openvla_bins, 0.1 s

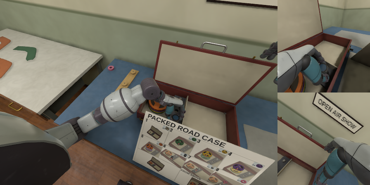R 462 -92 375, 0 62 79, 39 -72 57, 119, tips 21 -14 152, 30 130 154, 6 130 155. L 208 148 620, 20 90 40, -90 33 -29, 36, tips 22 -28 153, 30 -84 155, 5 -85 155. Base. Head 23 52. Camera 654, 0 -62 -79

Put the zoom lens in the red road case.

128 128 128 128 128 128 255 128 128 128 128 128 128 128 128 128 128 129 129 131 127 128 75 128 128 128 128 128 128 128 128 128 128 128 128 128 128
